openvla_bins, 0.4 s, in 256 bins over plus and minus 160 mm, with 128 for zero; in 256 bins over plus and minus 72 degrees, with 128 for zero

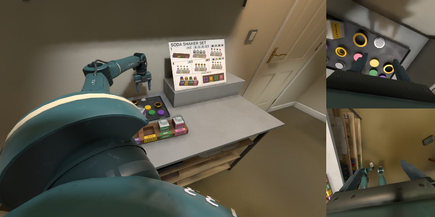R 522 161 170, 0 77 64, 59 52 -62, 110. L -135 -133 773, 2 76 64, 89 -30 34, 70. Base. Head 54 40. Camera 513, 0 -77 -64

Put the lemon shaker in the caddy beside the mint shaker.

128 128 128 128 128 128 255 128 128 128 128 128 128 163 47 161 128 128 128
